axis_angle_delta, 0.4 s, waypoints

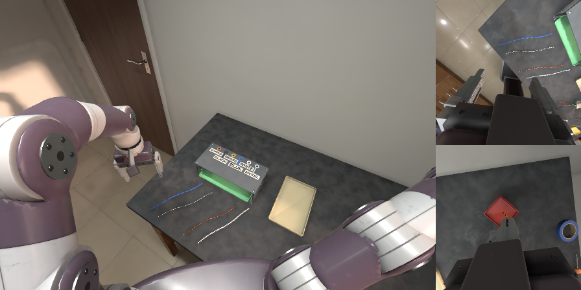R 225 -787 1035, 13 -39 -91, -67 -71 21, 3. L 419 160 1101, 0 0 -100, 0 -100 0, 94. Base. Camera 20 -16 1635, 67 -10 -73, -16 -99 0

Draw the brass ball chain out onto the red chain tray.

right position: -0.2 -0.4 -0.3; rotation: -0.87 0.21 -0.45 0.2; gripper: 0.0
left position: 0.0 0.0 0.0
